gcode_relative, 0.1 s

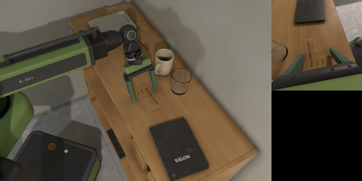R 354 -490 23, -34 -38 -86, -74 67 0, 95. Camera -230 -634 859, 56 18 -81, 30 -95 1

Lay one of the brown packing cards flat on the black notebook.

G91 G1 X-0.6 Y-0.3 Z0.2
